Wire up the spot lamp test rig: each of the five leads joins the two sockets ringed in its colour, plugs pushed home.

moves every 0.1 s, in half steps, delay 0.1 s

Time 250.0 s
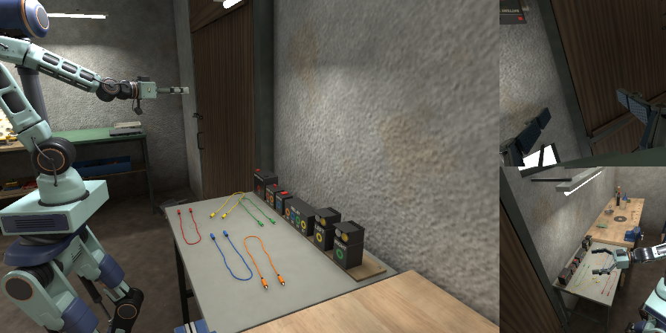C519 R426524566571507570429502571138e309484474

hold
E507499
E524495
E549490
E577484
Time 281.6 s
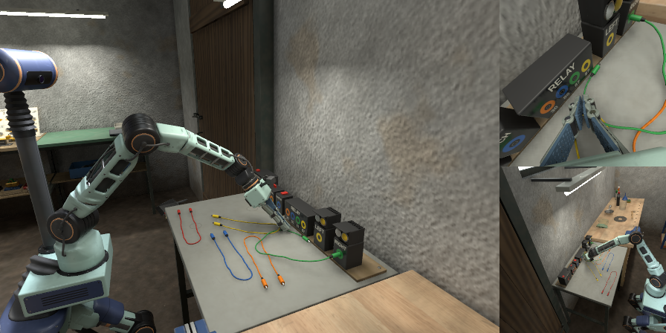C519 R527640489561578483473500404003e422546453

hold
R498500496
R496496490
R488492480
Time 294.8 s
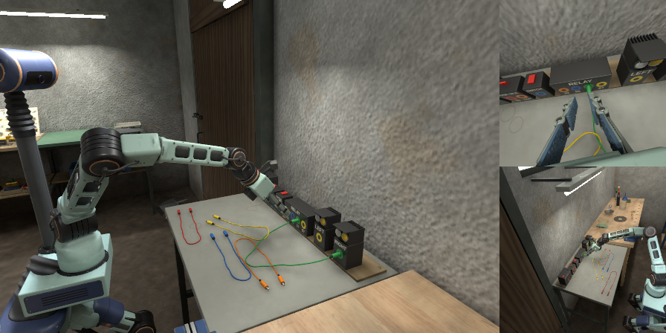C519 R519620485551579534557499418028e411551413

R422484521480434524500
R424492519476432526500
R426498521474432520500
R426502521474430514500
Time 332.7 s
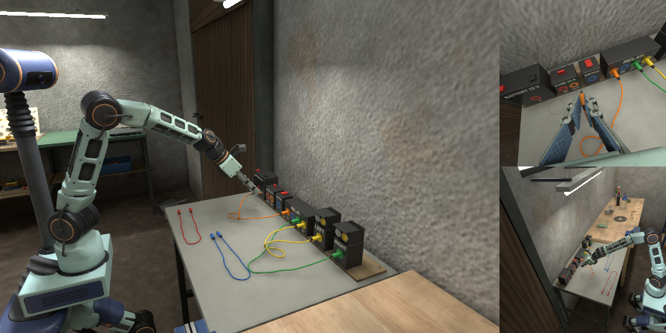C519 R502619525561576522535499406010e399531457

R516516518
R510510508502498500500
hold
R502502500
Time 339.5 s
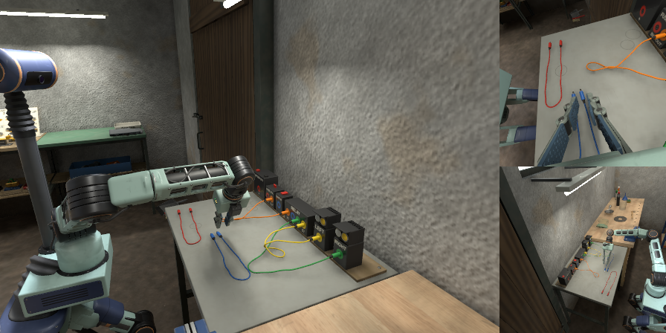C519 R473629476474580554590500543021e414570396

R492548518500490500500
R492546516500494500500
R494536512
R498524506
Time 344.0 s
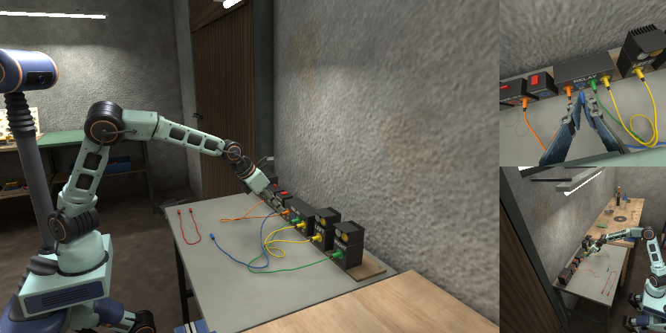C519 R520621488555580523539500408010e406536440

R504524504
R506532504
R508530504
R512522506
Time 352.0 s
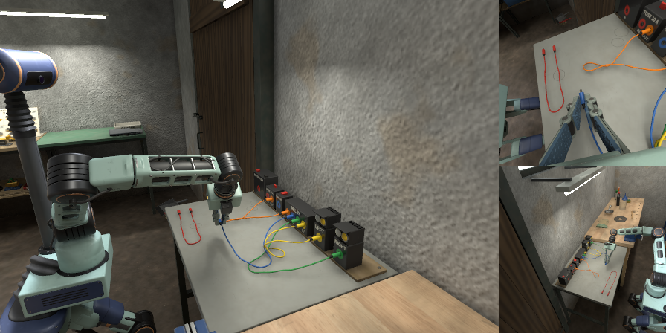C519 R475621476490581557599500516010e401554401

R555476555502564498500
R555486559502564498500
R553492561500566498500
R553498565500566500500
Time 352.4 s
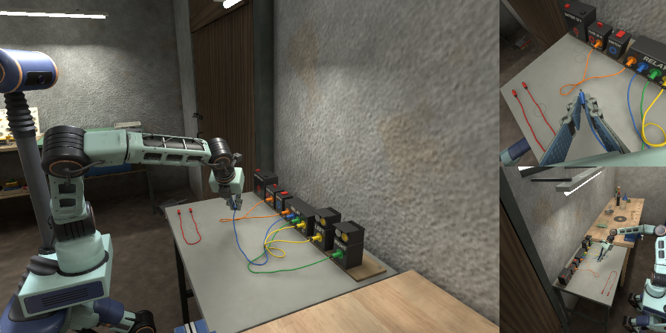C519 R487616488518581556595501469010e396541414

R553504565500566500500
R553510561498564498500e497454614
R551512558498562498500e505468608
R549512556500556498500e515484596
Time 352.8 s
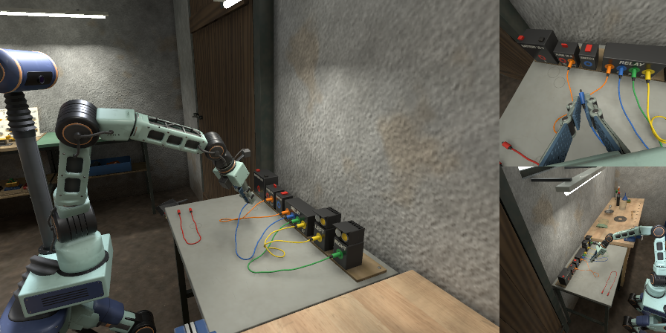C519 R498617502541582540570500428010e396532437

R546514548500550498500e521496586
R540514538500540498500e521502574
R532512528500528498500
R522510516
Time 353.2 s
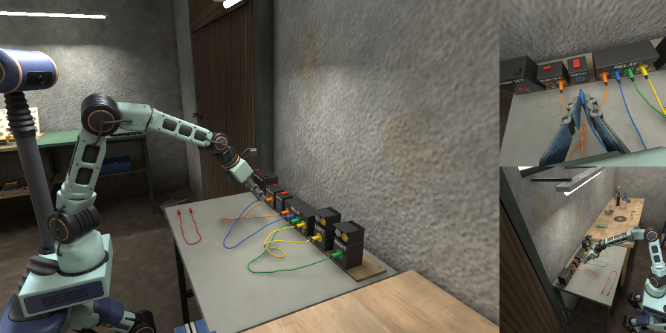C519 R508620512553581525542500409010e401532452

R514510508
R508506502500500500500
hold
R500500500
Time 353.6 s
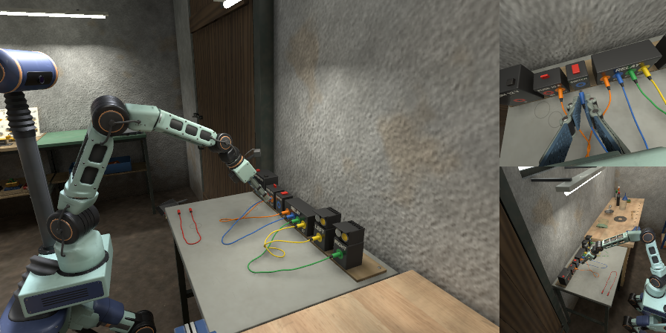C519 R510621513554581523539500408010e403533453

hold
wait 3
R502514502
R502526502
R506532502
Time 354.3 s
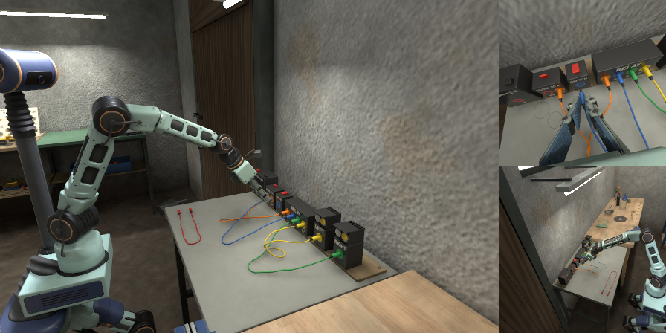C519 R511624514554581523539500408010e404534454

R508530504
R514526506
R520516508
R520508508
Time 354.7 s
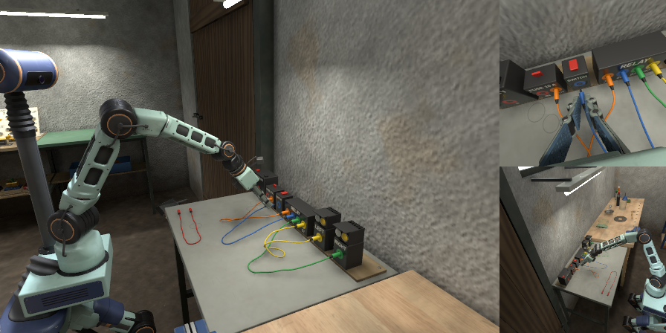C519 R514629515554581523539500408010e409536455

R520500508
R520498508
R522498508
R524498510
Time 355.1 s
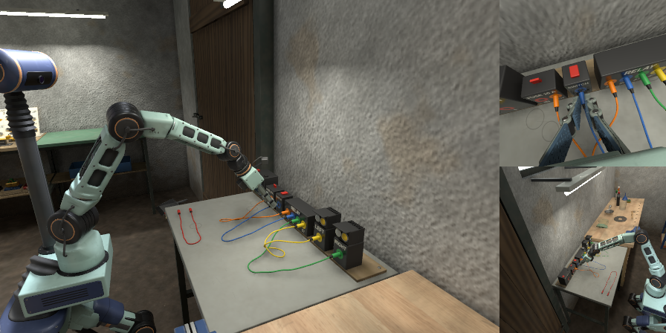C519 R517629516553582522539500408010e412539456

R528496512
R530496512
R524494510502500494500
R524496510
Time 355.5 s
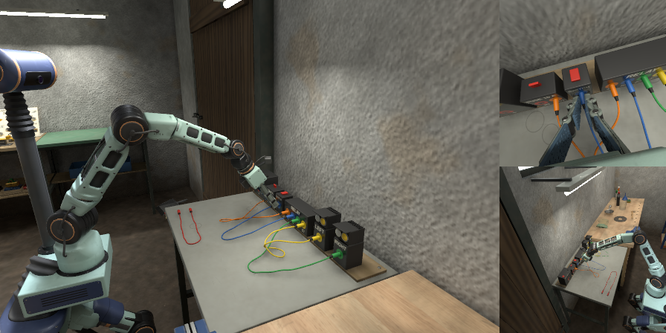C519 R519629517551583521539500408010e415540457

R520498508
R510498504
R500498500
R498498498
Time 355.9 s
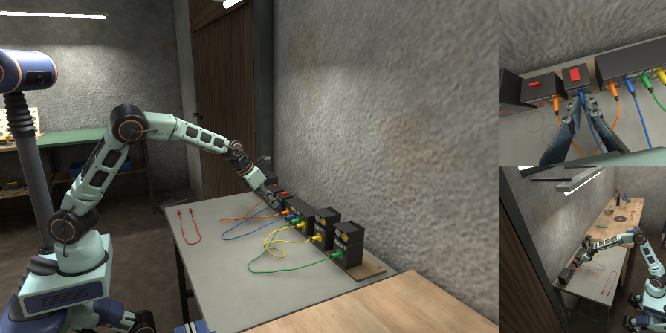C519 R519630517554581522539500408010e413539457

hold
hold
R498498498500500500517
hold
hold
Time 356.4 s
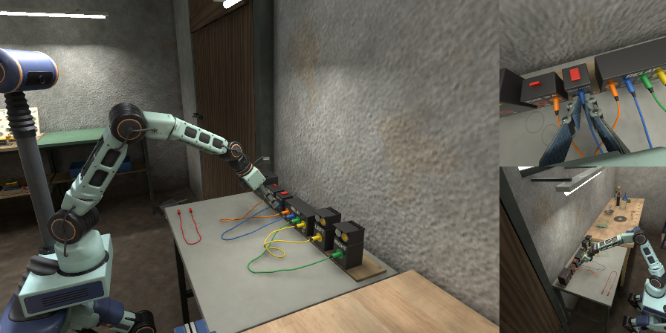C519 R518629517554581523539500408014e412539457

hold
R498498500
R490484500
R474470498500498500500
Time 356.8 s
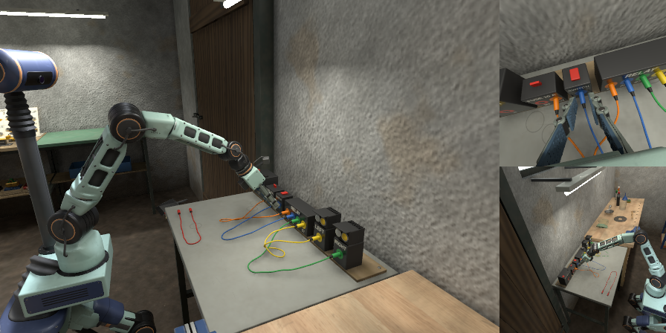C519 R518629517554581523539500408028e411538457

R438458497500486500500
R404454501500472500500
R384462503500460500500e414460457
R374474509500450502500e410464467
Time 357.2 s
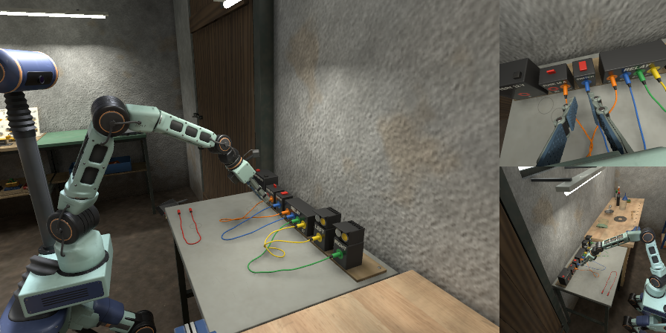C519 R502620516551581530552500414028e396530450

R376488511500446502500e416472481
R378496511500444502500e420478499
R376502511500442502500e418480527
R376504513500442502500e417484561
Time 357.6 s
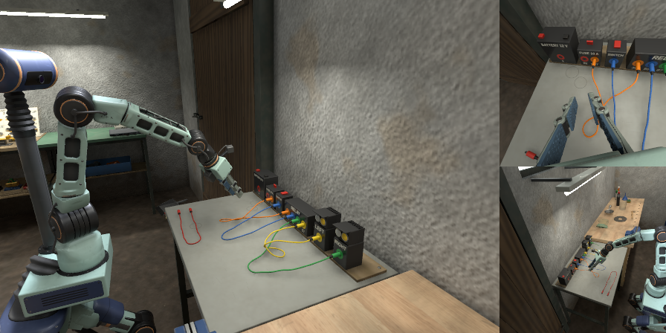C519 R475617518535581547580499440028e377524451

R376510513500440502500e423492589
R368516515500434502500
R368518515502432502500
R374524515502434502500
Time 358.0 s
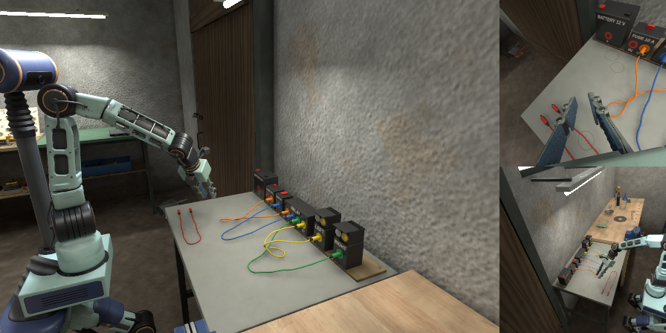C519 R448620521511581557598499482028e362523468

R394530511500442502500
R420532507500452502500
R448528504500466502500
R470524502500482502500
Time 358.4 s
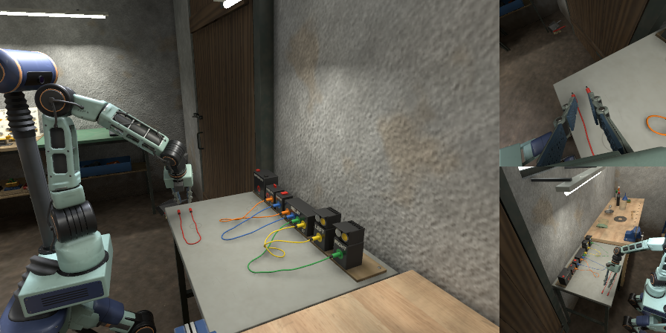C519 R428627523489581557598499520028e364523464

R486516502500492502500
R496508500
R500504500
hold
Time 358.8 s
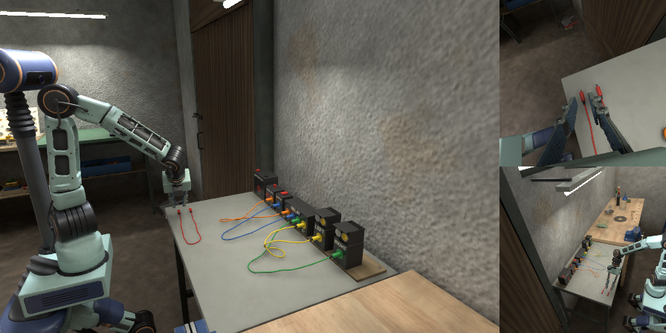C519 R425630523485581557597500526028e367523461

hold
hold
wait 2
R498508504500498500500
R496520508500496500500
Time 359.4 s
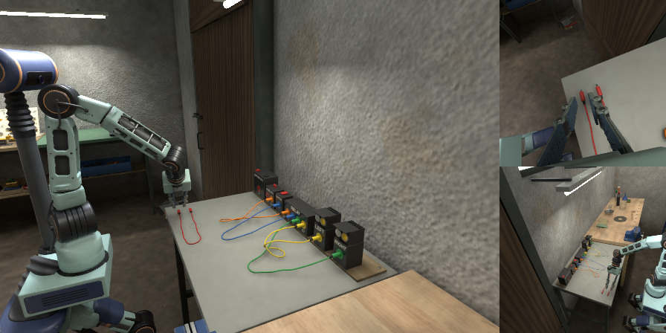C519 R425630523485581556597500526028e369523460

R494534510500494500500e551506444
R494540512500494498500e565510437
R496534510e554512451
R498524506e534510476
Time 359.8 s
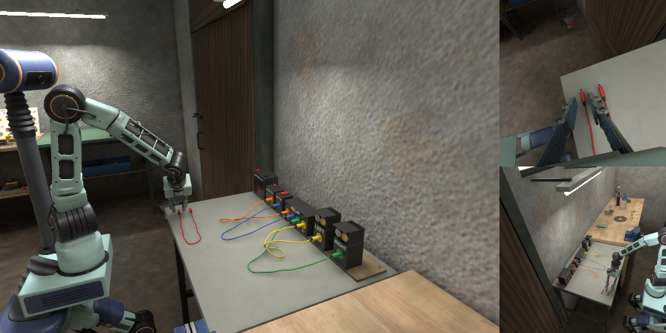C519 R424637525482581556595500530028e381525448

R498514502500500500500e516506490
R500506500e506502498
R500504500
hold
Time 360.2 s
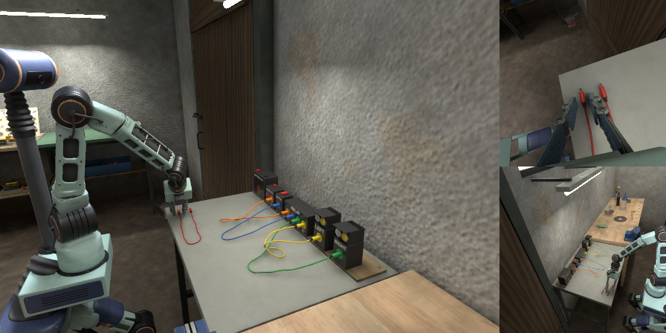C519 R424640526482581556595500530028e383526446

hold
R500504500500500500472
hold
hold
hold
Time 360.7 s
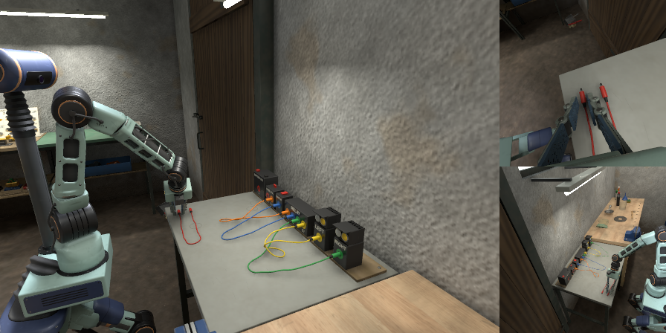C519 R424640526482581556595500530011e383526446

hold
hold
R502494498
R504480494
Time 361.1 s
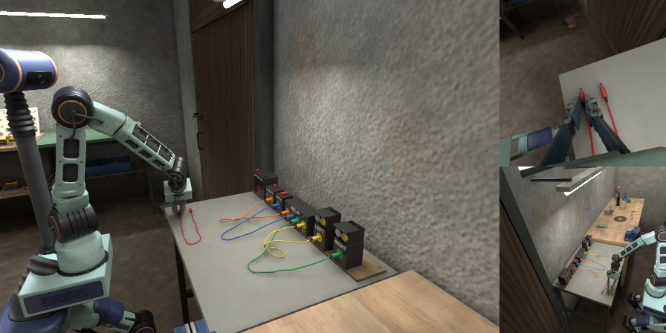C519 R424640526482581556595500530010e383526447

R514456486
R530432480
R552420480500512500500
R574424489500532500500
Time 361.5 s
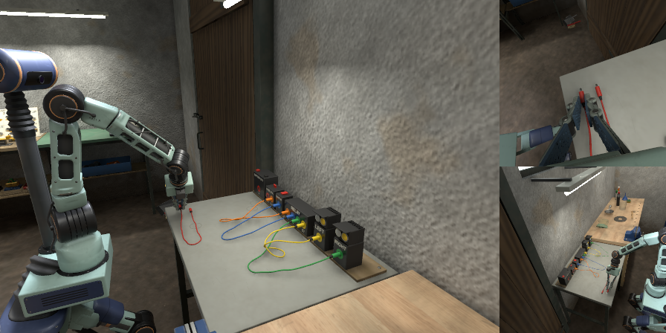C519 R429629522483581556596500529010e372523456

R590436497500548500500
R600454505502558500500
R604470513502564500500
R608480517500566500500
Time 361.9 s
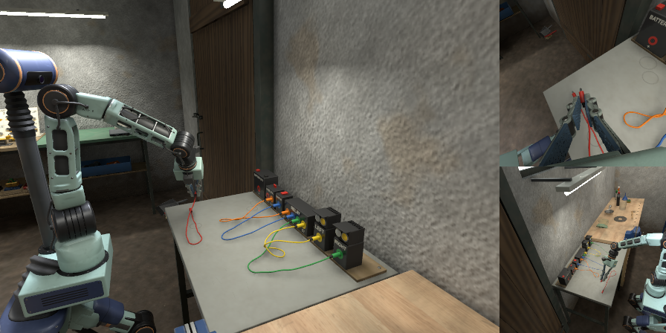C519 R449616522505581558600500492010e369523459

R602488519500564498500
R594496521502562498500
R588500523502558498500
R586504523500554498500e556512497
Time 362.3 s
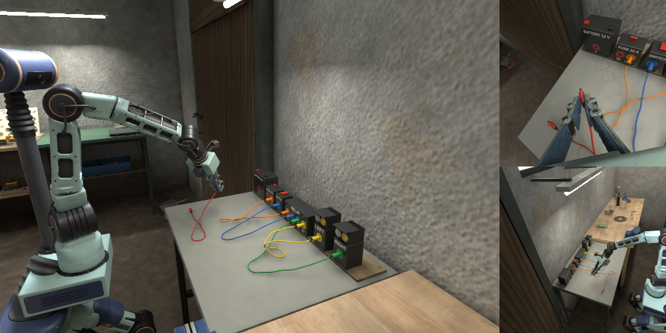C519 R470615526530581550585501448010e379524452

R580508523500550498500e556514513
R580510525500550498500e558516529
R576514525500550498500e558518539
R572518523500546498500e554520547
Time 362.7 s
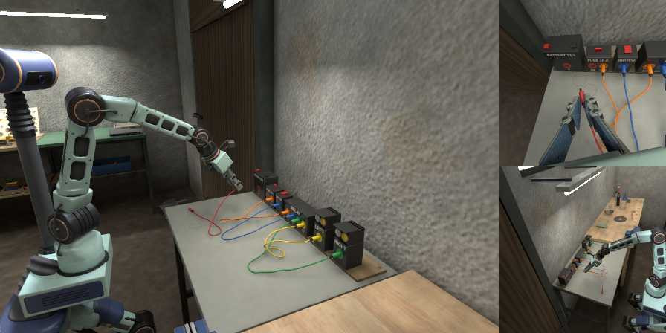C519 R487616532546581535560501420010e392528457

R560518519500536498500e544520548
R544516514500524498500e532516538
R528512508500512498500e522512522
R516508504498504498500e514508510
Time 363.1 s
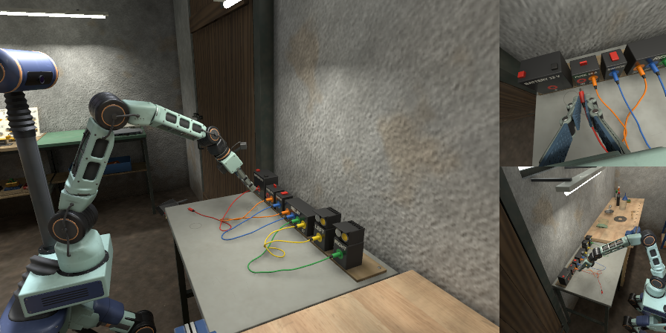C519 R499620536554581524539501408010e401532465

R508502502
hold
R502502500
R500502500
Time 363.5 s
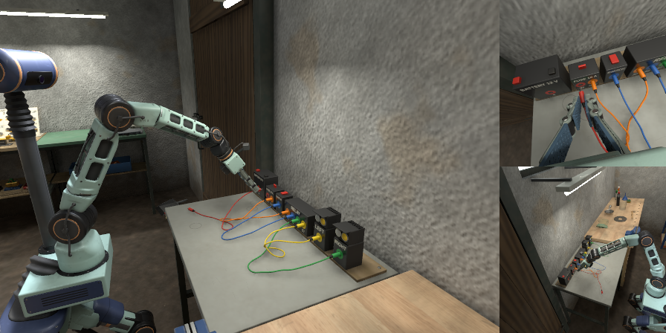C519 R501621536555581522539499408010e402533465

hold
hold
hold
R500512502
R502524502
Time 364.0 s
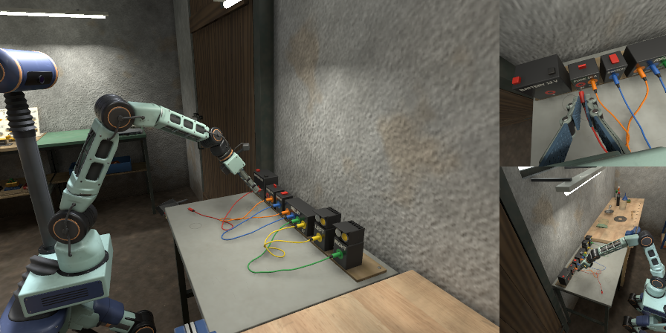C519 R501621536555581522539499408010e402533465

R506534504
R508534504
R514528506
R518518508
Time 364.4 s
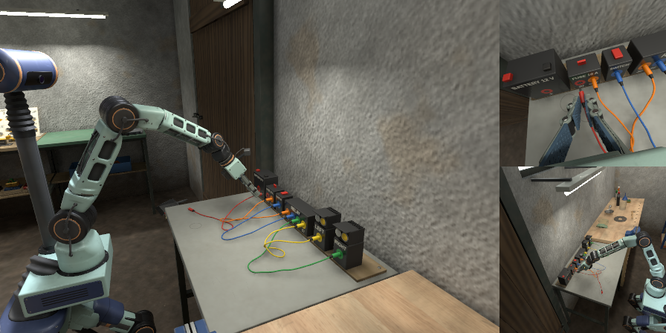C519 R502628537555581522539499408010e405535468

R520508510
R520502508
R522498506
R522498508
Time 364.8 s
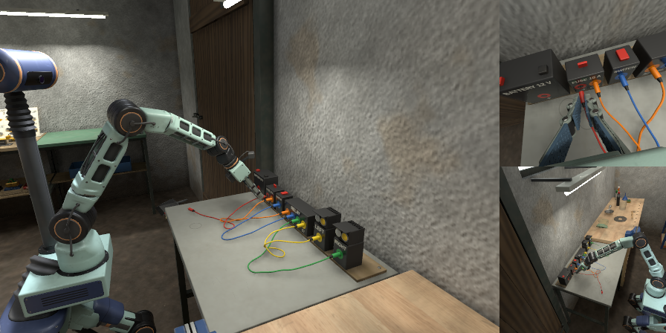C519 R506629539554581522539499408010e409538469

R524496510
R528496512
R530496512
R524494510
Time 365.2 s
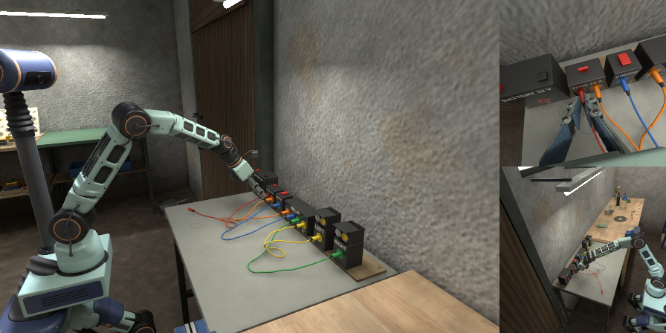C519 R509629539553582521538499408011e412540470

R524496510
R522498508
R508500504
R498498500
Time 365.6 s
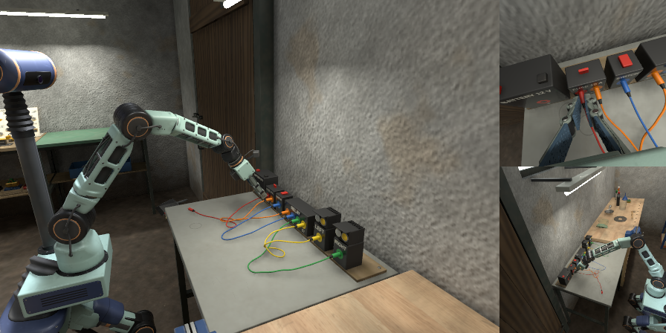C519 R509629540553582521538499408010e412539469

R496498500
R496498500
hold
hold
R496498500500500500517
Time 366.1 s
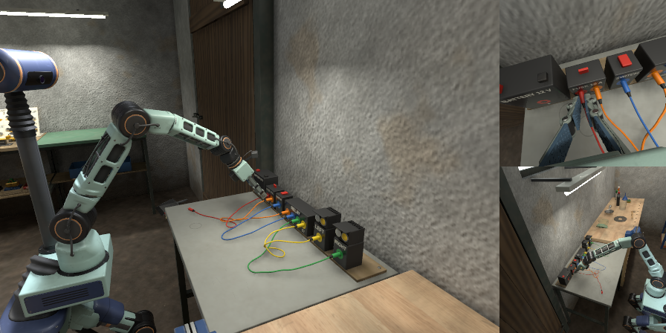C519 R509630539555581522538500408010e410538470

hold
hold
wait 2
R496498500
hold
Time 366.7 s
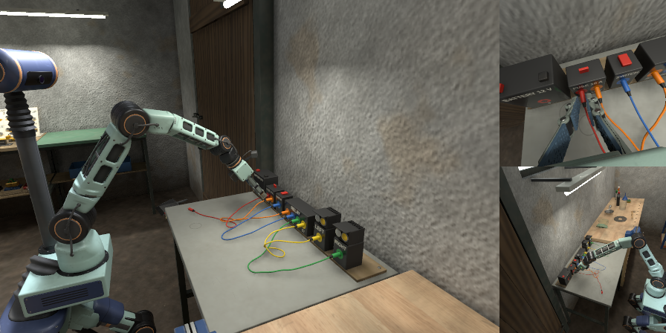C519 R508629540555581522538500408027e410538470

hold
R496492498
R486478496
R464462492500488500500
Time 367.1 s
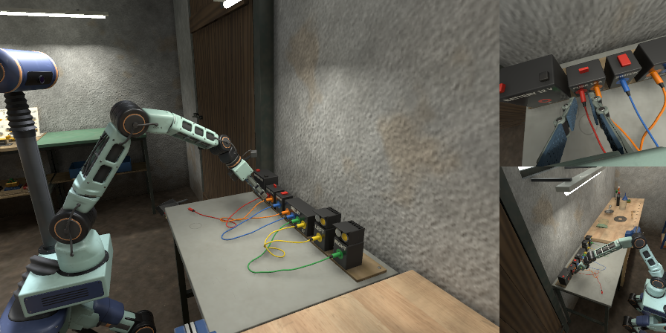C519 R507627539555581522539500408028e409537469

R434452487500468500500
R418456483500452500500
R420472487500444502500
R426486491500440502500e481492428
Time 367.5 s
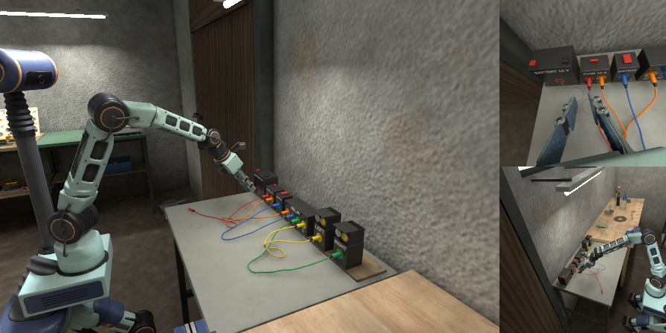C519 R491619536545581538565499424028e399531454

R426492491500436502500e495504424
R420496493502432502500
R420500489502428502500
R420502489502426500500
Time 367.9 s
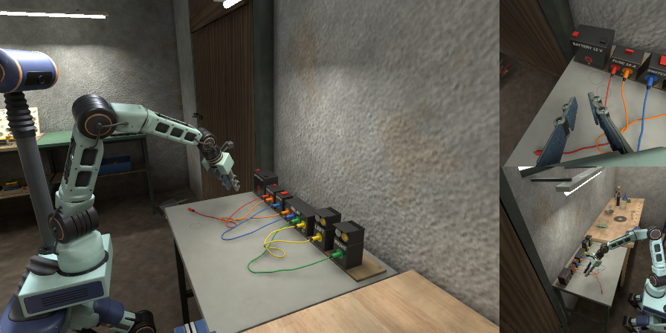C519 R474618534522581555593499464028e400534437

R418506491502424502500
R418512491500424502500
R420516489500424502500
R422520489500424502500
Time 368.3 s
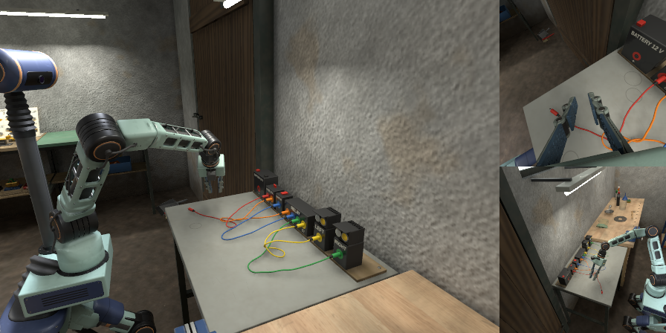C519 R457620532489581558598499519028e412546423

R430526491500428502500
R436530493500432500500
R452528494500444500500
R468526494500458502500
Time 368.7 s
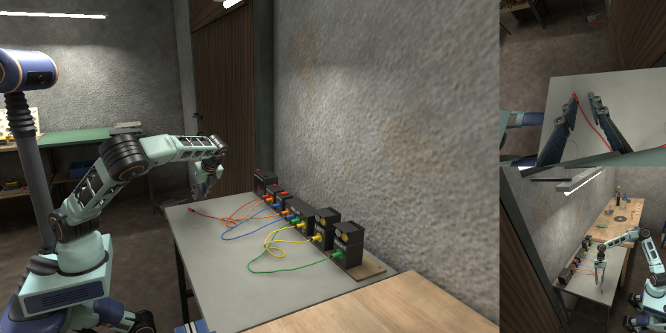C519 R444625530463581546577499564028e424557423

R480522496500476502500
R488520500500488500500
R496512500
R500506500
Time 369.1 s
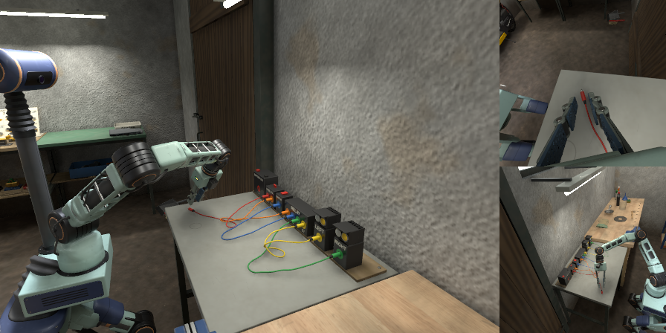C519 R441629530457580541569499573028e428560425

hold
R500502500
hold
hold
hold
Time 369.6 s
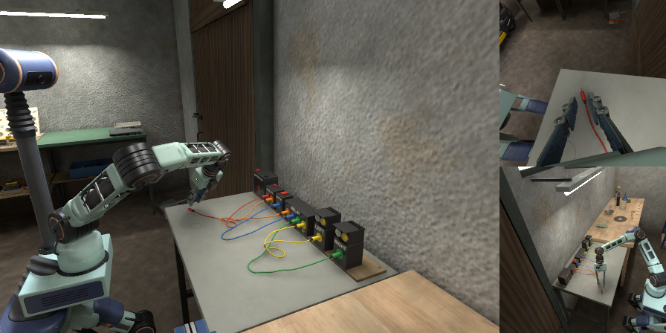C519 R441630530457580541569499572028e428560425

R496508504
R492518506498498500500
R490532510498496500500
R488542512498494500500
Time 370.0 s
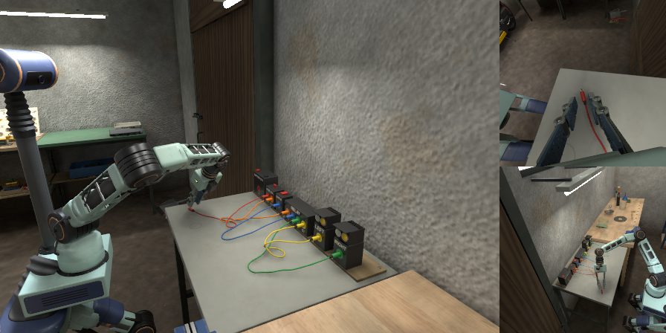C519 R439634531457581540568500573028e429561426

R490538508
R494526504
R498514500
hold
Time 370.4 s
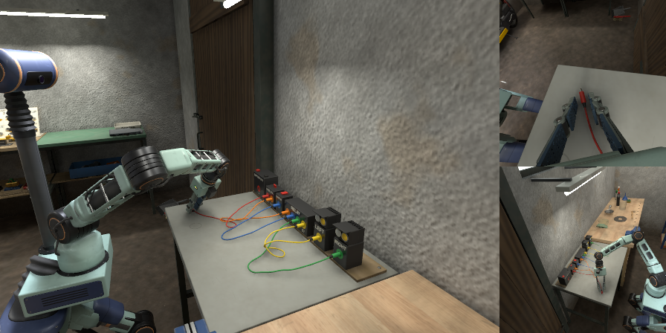C519 R438639532456581539567500575028e431563428

R500506500500500500500
hold
hold
R500506500500500500490
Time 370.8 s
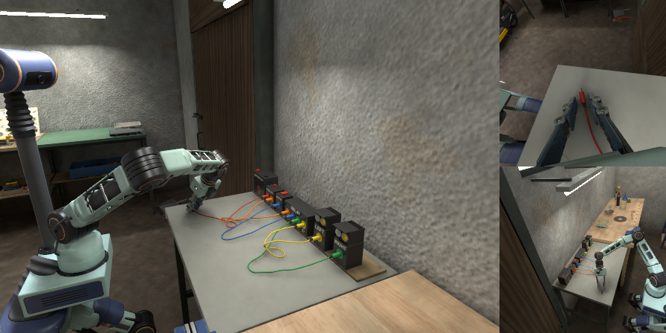C519 R438639532456581539567500575027e431563427

R500506500500500500490
R500506502498500500490
R500506502498500500481
hold
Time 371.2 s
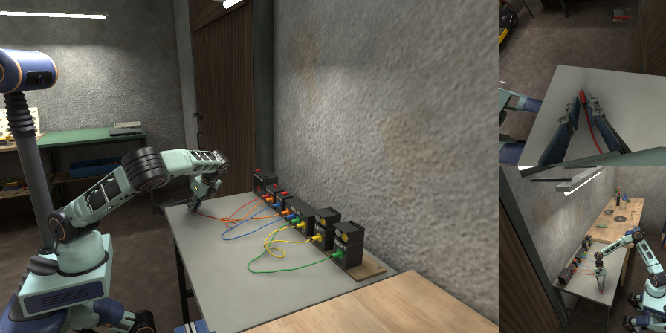C519 R438640532456581539567500574012e431563428

hold
R498504498
hold
R502496494
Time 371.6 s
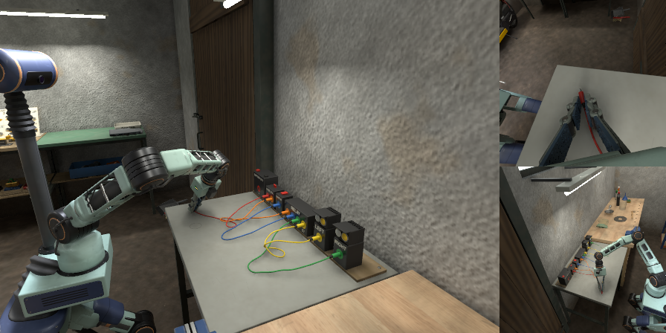C519 R438640532456581539567500574010e431563428

R508482490
R526454490500502500500
R546426488500506500500
R560418495500524500500e480478494
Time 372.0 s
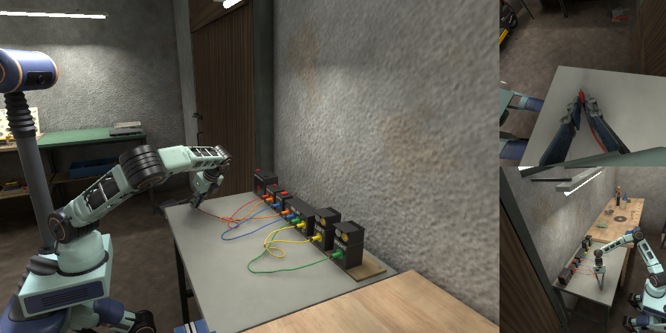C519 R444630530457581540568500573010e429561427

R566430509500548500500
R566446521500566500500
R562462529500572500500
R556478531500572498500
